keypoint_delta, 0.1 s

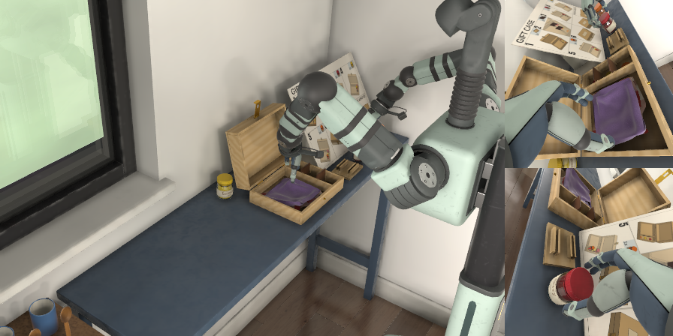R 399 1050 1842, -1 100 -1, -96 -2 -28, 62, tips 13 2 105, 20 77 106, 5 77 105, -9 34 55. L 147 988 1539, 0 100 -1, -14 -1 -99, 62, tips 12 -2 104, 20 -76 105, 5 -77 105, -9 -34 55. Base. Camera 1119, 1 54 84, 100 -2 0

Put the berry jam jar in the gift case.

R501506500499500500499500501t500500500i500500500m500500500r500500500 L500500500501500504500499495t500499500i500501500m500500500r500500500 B500500500
